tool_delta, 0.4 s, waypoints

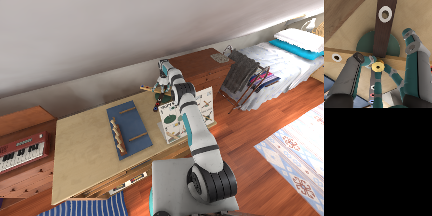R 14 740 784, 0 100 0, 43 0 -90, 26, tips 0 -20 146, 89 -29 145, 12 17 147, -13 18 147, -89 -29 145. Base. Camera 828, 0 79 61, 100 0 0

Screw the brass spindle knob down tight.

R500500500500501461503t500498499i500500500m501502499r499501499l500500500 B500500500
